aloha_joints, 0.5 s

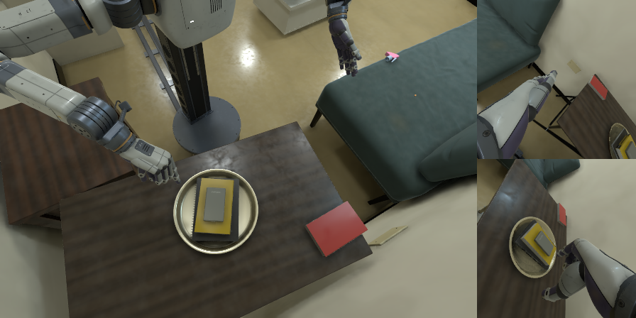R joints 74 96 -80 123 80 -41 -25, 465 -401 195, 31 -27 -91, 66 75 0, 55, tips 15 -2 125, 15 93 127, 6 43 74, -10 40 66, -21 39 60. L joints 50 97 -66 131 64 -25 118, 468 291 218, 33 -83 -46, -73 -53 44, 28, tips 56 -104 74, 26 -141 101, 5 -153 102, -17 -145 98, -40 -123 85. Torso joints 650. Camera 739 -370 790, -29 27 -92, 62 78 3
[0.867, 1.687, -1.156, 2.283, 1.121, -0.444, 2.067, 0.30, 0.056, -0.104, 0.074, 0.026, -0.141, 0.101, 0.005, -0.153, 0.102, -0.017, -0.145, 0.098, -0.040, -0.123, 0.085, 1.283, 1.676, -1.399, 2.153, 1.396, -0.713, -0.440, 0.57, 0.015, -0.002, 0.125, 0.015, 0.093, 0.127, 0.006, 0.043, 0.074, -0.010, 0.040, 0.066, -0.021, 0.039, 0.060, 0.650]

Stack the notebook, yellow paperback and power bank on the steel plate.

done
